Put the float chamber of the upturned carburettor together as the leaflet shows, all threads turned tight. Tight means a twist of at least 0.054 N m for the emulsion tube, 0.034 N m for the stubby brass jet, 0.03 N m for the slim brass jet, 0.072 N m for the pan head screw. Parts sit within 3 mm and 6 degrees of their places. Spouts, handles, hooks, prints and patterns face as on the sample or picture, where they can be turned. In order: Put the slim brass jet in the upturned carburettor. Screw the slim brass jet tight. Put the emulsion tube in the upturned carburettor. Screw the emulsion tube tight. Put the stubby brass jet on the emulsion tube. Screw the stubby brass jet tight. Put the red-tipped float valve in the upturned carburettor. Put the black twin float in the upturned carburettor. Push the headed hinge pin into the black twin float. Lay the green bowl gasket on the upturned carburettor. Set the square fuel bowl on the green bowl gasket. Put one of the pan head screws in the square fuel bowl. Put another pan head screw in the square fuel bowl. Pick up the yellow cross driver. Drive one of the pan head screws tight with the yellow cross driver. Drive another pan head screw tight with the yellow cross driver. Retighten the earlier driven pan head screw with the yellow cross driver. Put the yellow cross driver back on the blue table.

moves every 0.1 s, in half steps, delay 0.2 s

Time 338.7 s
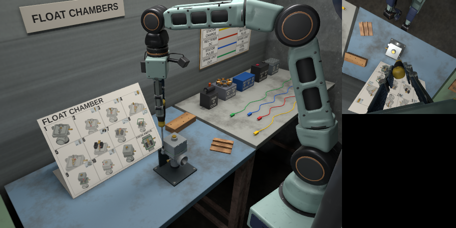C531 R491606433499600501491501400031e575537404

R501506502499484498500
R500498500499484498500
R500490500500486500500
R502490499500452500500
R503494501500410500500
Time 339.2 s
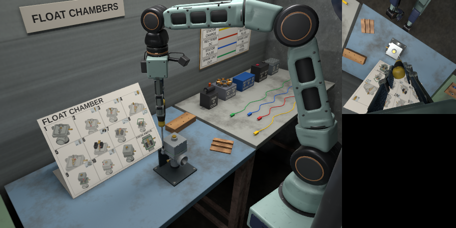C531 R491606434499600500502500400031e575537405

R501500502500390500500
R501500502500386500500e504504519
R501500502499388498500
R499500503499388498500
R500500500498388501500
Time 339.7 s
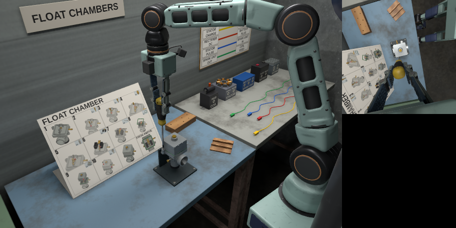C531 R492605434500600500584500445031e576538408

R500500500500388500500
R501500502500386500500
R498500501499386498500
R500500500499388498500e504508527
R498500501500388500500
